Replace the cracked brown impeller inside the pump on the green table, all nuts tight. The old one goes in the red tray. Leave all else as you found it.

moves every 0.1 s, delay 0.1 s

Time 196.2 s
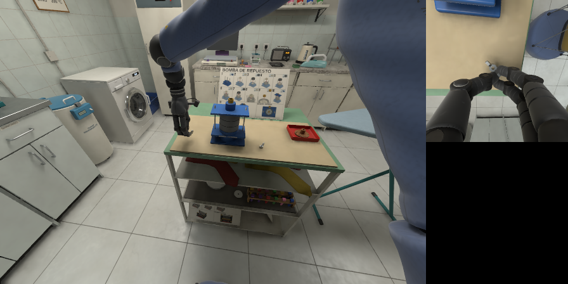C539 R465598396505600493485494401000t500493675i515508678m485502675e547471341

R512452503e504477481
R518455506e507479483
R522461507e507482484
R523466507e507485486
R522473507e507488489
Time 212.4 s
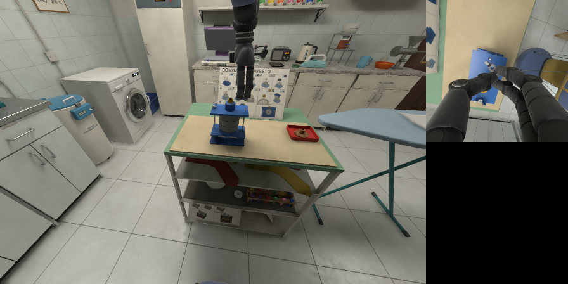C539 R527560398507600493505493400000t500491675i515506677m485500675e589452316

R498516500
R499513499
R499508499
R498504498
Rt500522489i500476487
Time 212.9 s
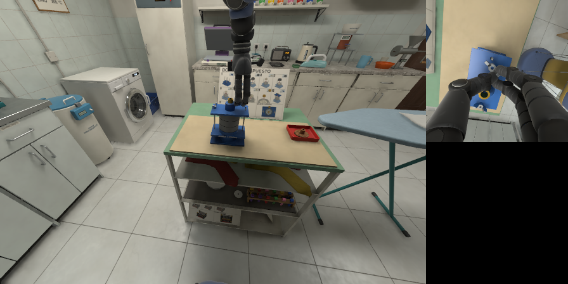C539 R526566398507600493505493400000t500491675i515506677m485500675e591455319

R499499499
hold
R500499499
R506500500
R511501500
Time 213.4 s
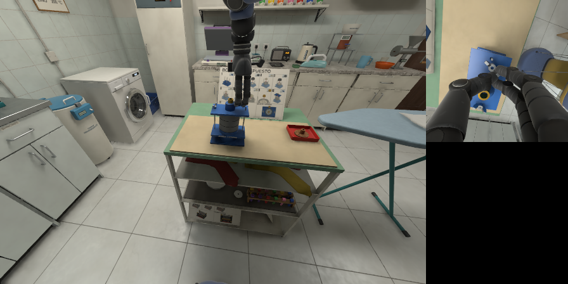C539 R527566398507600493505493400000t500491675i515506677m485500675e592456319

R509502500
R503502499
R499502499
R498502499
R499503499
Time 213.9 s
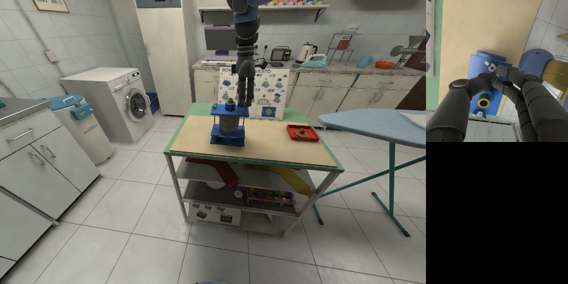C539 R530568398507600493505493400000t500491675i515506677m485500675e594457320

R499503499
R499502499
hold
hold
hold
R499501499i500475486m500485492
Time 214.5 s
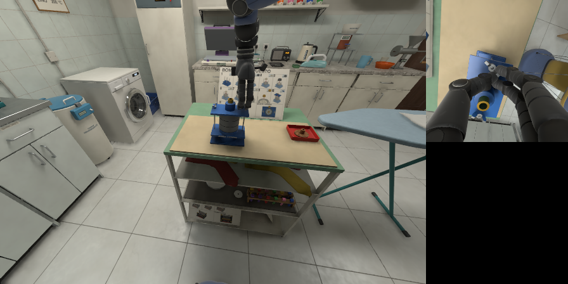C539 R530570398507600493505493400000t500491675i515506677m485500675e594457320

R499504499t500516492i500481490m500489494
Rt500506497i500493497m500496498
R499501499t500499500i500501500m500501500
Rt500498500i500502500m500502500
Rt500497500i500503500m500503500
Rt500496500i500504500m500504500
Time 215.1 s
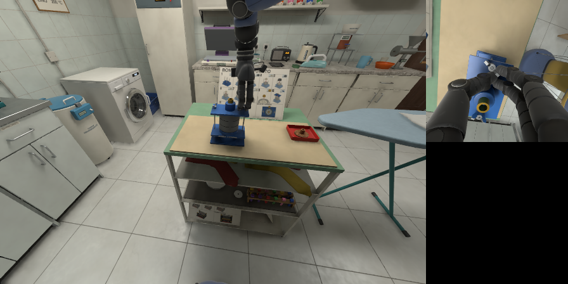C539 R530571399507600493506493400000t500489675i515508678m485502675e594458321

Rt500486501i500514500m500516502
R499499499t500476501i500522500m500523502
Rt500476500i500516500m500520502
Rt500480500m500513501
Rt500488500
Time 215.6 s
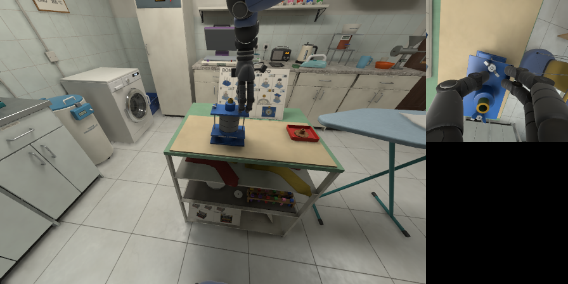C539 R530571398506600494505493400041t500463675i515528678m485526678e594458321

hold
Rt500498501
Rt500501501
Rt500502501
Rt500504501
Rt500505501
Rt500506501
Rt500506501
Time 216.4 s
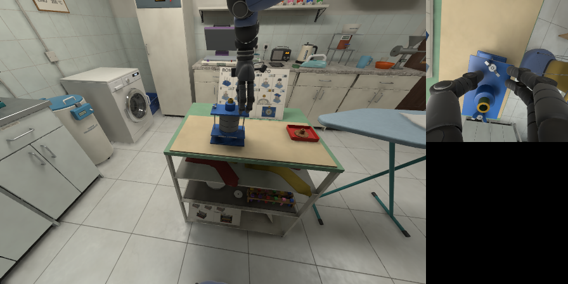C539 R530571399506600494505494400043t500462677i515529678m485528678e595458321

Rt500506500
Rt500505500
Rt500505499
R501500499
R512498501e503499497
